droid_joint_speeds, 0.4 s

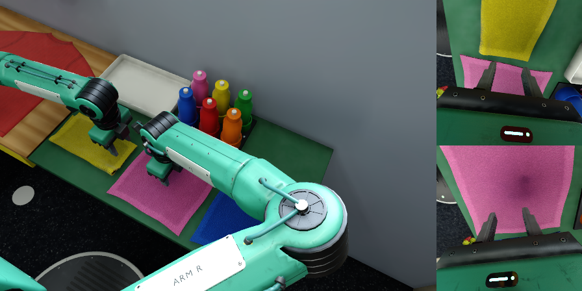R joints 108 38 -122 117 -86 65 -15, 498 -162 85, 0 2 -100, 100 -1 0, 47. L joints 79 21 -85 106 79 -94 -6, 507 13 87, 1 1 -100, 100 -1 1, 47. Torso joints 592. Base. Camera 224 -421 841, 47 21 -86, 46 -89 4

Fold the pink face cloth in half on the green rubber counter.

[-0.14, 0.23, -0.14, -0.09, -0.16, -0.11, -0.27, 0.57, -0.13, -0.31, -0.09, -0.36, -0.13, 0.12, -0.03, 0.57, 0.001, 0.000, 0.000, 0.000]
